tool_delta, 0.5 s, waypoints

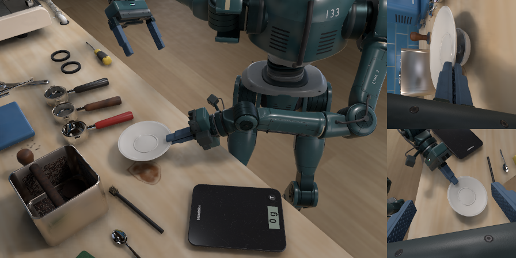R -130 481 797, 42 68 -60, -57 -32 -76, 110. L -68 689 671, -93 38 -1, 38 93 0, 2. Camera 750, -1 70 72, 100 1 0

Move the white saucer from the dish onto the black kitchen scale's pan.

R500500500 L430495420501499500499
